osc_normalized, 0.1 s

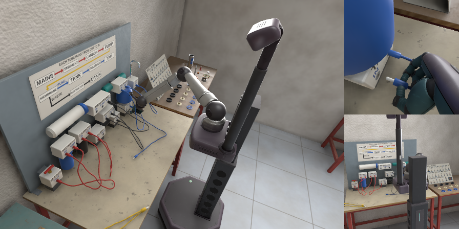R 675 -166 49, 47 23 -85, 0 -97 -26, 1, tips 19 35 105, 18 57 108, 7 45 62, -10 44 55, -22 42 50. Base. Camera 44 1063 1161, 19 -76 -62, -93 -35 14

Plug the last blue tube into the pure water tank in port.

[0.018, -0.003, -0.005, 0.000, 0.000, 0.000, 1.00, 0.000, 0.000, 0.000, 0.000, 0.000, 0.000, 0.000, 0.000, 0.000, 0.000, 0.000, 0.000, 0.000, 0.000, 0.000, 0.000, 0.000, 0.000]
